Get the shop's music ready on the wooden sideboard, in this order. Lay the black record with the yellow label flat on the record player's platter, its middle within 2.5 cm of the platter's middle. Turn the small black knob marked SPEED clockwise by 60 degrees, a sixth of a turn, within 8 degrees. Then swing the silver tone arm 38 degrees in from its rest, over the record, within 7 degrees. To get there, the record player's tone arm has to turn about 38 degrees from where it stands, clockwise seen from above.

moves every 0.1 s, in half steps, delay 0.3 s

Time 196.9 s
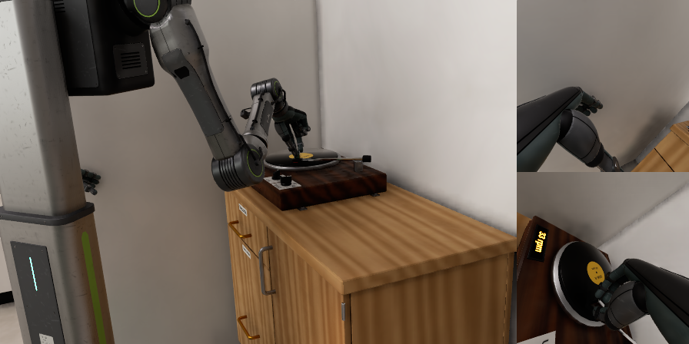C515 R523595655529596500529491595015t518539648i528572649m507572649r488548577l474547569e482581556 L350618672582553523522508403114t518513647i525376648m505376649r485375645l467377622e288567557

hold
R500492497501500499500t500498500i500502500m500502500
R499462496508496491500t500495500i500505500m500505500
R494424492517492486500t500492500i500508500m500508500
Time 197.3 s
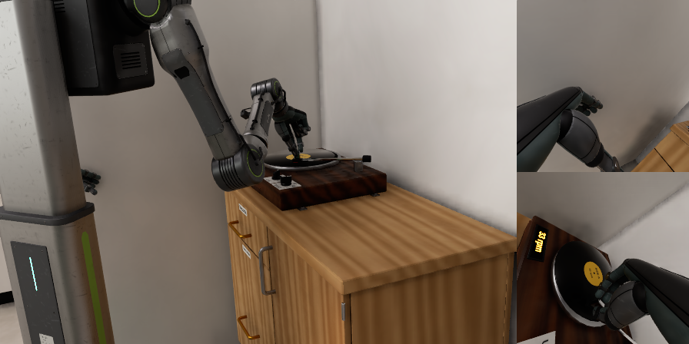C515 R523595655529596500529491595015t518539648i528572649m507572649r488548578l475547570e482581556 L350618672582553523522508403114t518513647i525376648m505376649r485375645l467377622e288567557

R487388482524490479500t500490500i500510500m500510500
R479370470527488476500t500489500i500511500m500511500
R472364460527488476500t500489500i500511500m500511500
R469368458524490476500t500489500i500510500m500510500
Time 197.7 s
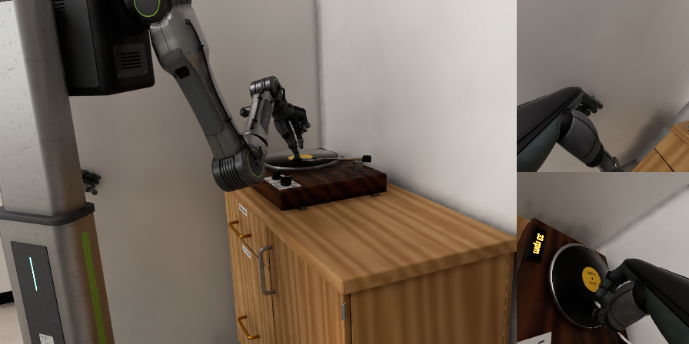C515 R523589655534594506526484595028t518533648i528579649m507579649r488548579l475546571e484581553 L350618672582553523522508403114t518513647i525376648m505376649r485375645l467377622e288567557

R476404468517492483500
R486446480
hold
hold
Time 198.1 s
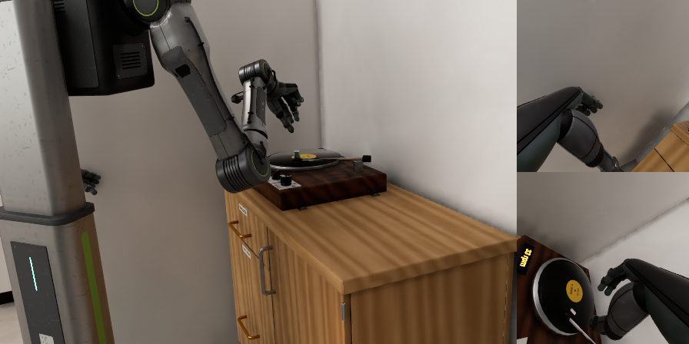C515 R519567650545587522517468593056t518519648i528593649m507593649r488548579l475546571e487580547 L350618671582553523522508403114t518513647i525376648m505376649r485375645l467377622e288567557

hold
hold
hold
R499498499
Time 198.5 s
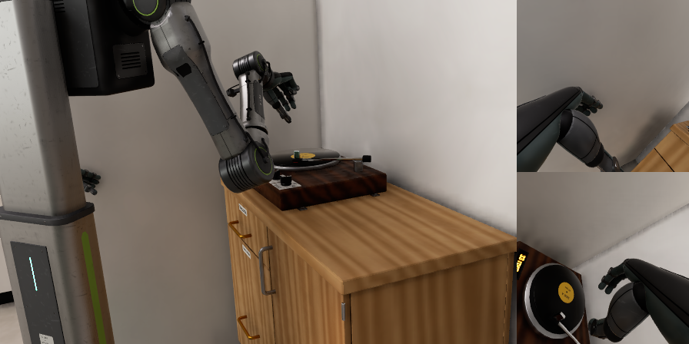C515 R518563648547585524515465593060t518517648i528594649m507595649r488548579l475546571e488579546 L350618672582553523522508403114t518513647i525376648m505376649r485375645l467377622e288567557

hold
hold
hold
hold
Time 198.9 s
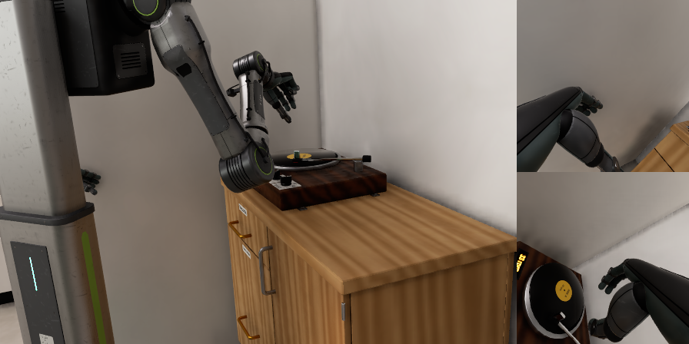C515 R518563648547585524515465593060t518517648i528594649m507595649r488548579l475546571e488579546 L350618672582553523522508403114t518513647i525376648m505376649r485375645l467377622e288567557

hold
hold
hold
hold
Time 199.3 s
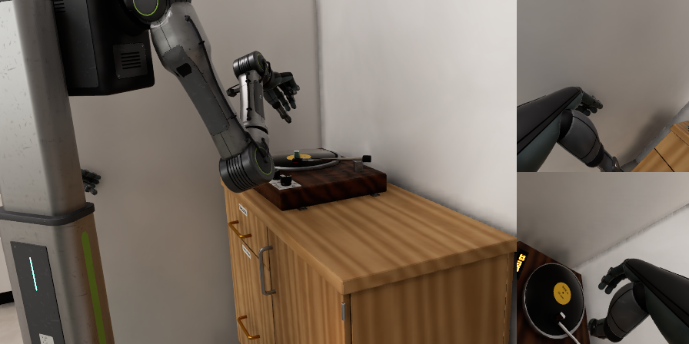C515 R518563649547585524515465593060t518517648i528594649m507595649r488548579l475546571e488579546 L350618672582553523522508403114t518513647i525376648m505376649r485375645l467377622e288567557

hold
hold
hold
hold
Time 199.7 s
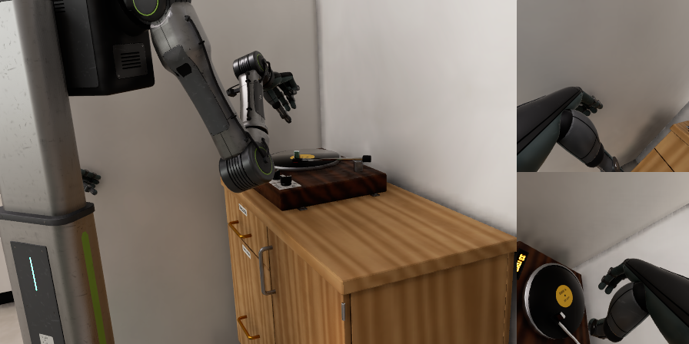C515 R518563649547585524515465593060t518517648i528594649m507595649r488548579l475546571e488579546 L350618672582553523522508403114t518513647i525376648m505376649r485375645l467377622e288567557

hold
hold
hold
hold
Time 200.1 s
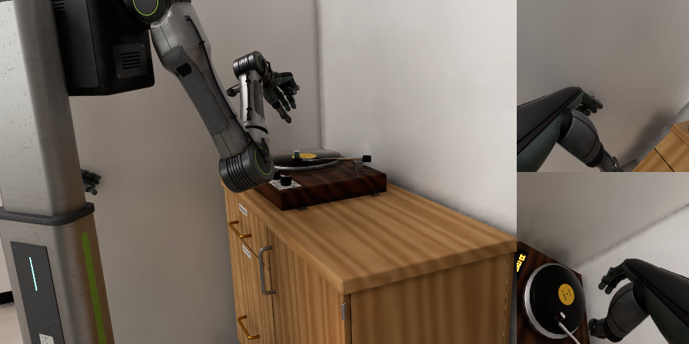C515 R518563649547585524515465593060t518517648i528594649m507595649r488548579l475546571e488579546 L350618672582553523522508403114t518513647i525376648m505376649r485375645l467377622e288567557

hold
hold
hold
hold
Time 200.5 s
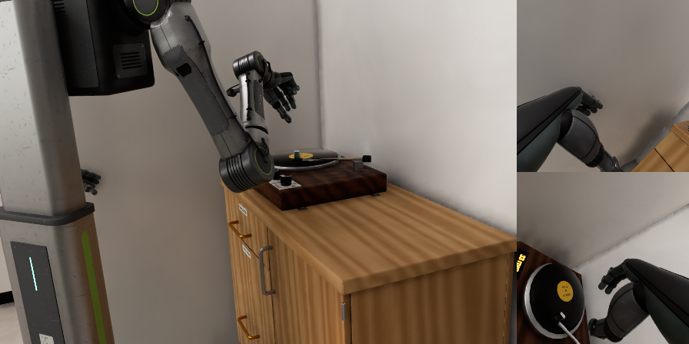C515 R518563649547585524515465593060t518517648i528594649m507595649r488548579l475546571e488579546 L350618672582553523522508403114t518513647i525376648m505376649r485375645l467377622e288567557

hold
hold
hold
hold
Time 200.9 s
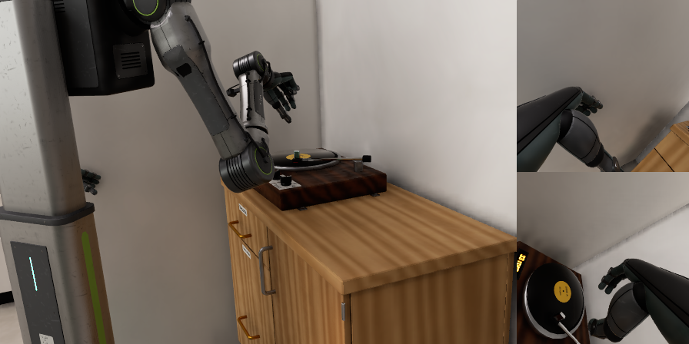C515 R518563649547585524515465593060t518517648i528594649m507595649r488548579l475546571e488579546 L350618672582553523522508403114t518513647i525376648m505376649r485375645l467377622e288567557

hold
hold
hold
hold
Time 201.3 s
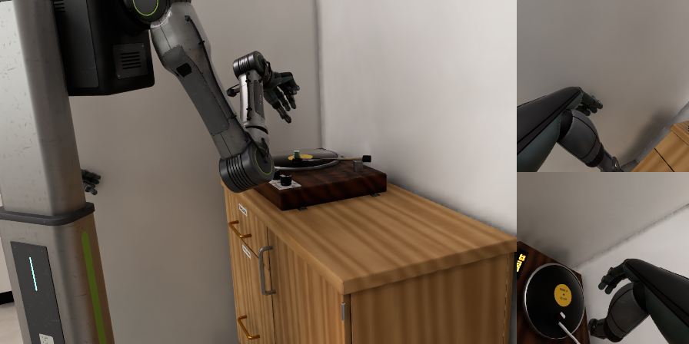C515 R518563649547585524515465593060t518517648i528594649m507595649r488548579l475546571e488579546 L350618672582553523522508403114t518513647i525376648m505376649r485375645l467377622e288567557

hold
hold
hold
hold
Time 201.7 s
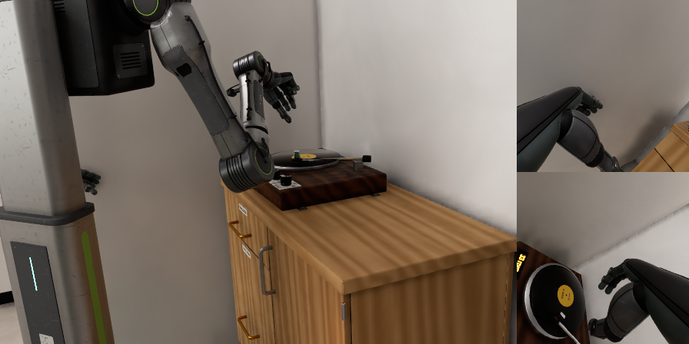C515 R518563649547585524515465593060t518517648i528594649m507595649r488548579l475546571e488579546 L350618672582553523522508403114t518513647i525376648m505376649r485375645l467377622e288567557

done
